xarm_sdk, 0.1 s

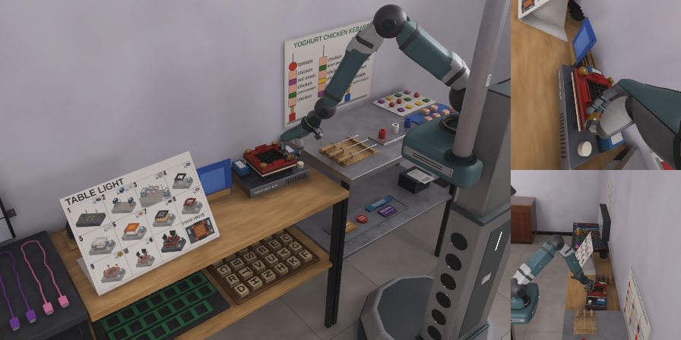R 491 362 118, 5 -3 -100, 73 68 2, 14, tips 16 31 123, 24 55 125, 7 64 125. Base. Camera -704 1294 1033, 71 -46 -54, -56 -83 -3
arm.set_servo_cartesian([491.0, 362.5, 118.3, 178.8, 3.2, 132.8])
arm.set_gripper_position(122)
arm.move_thumb(15.8, 30.9, 123.2)
arm.move_index(23.7, 55.1, 125.0)
arm.move_middle(6.6, 64.3, 125.2)
base.move(0.0, 0.0, 0.0)

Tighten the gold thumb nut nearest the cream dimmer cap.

arm.set_servo_cartesian([491.0, 361.5, 117.7, 178.7, -2.4, 125.3])
arm.set_gripper_position(0)
arm.move_thumb(17.7, 56.3, 113.2)
arm.move_index(20.8, 42.1, 119.0)
arm.move_middle(5.5, 47.4, 118.2)
base.move(0.2, 0.0, 0.0)
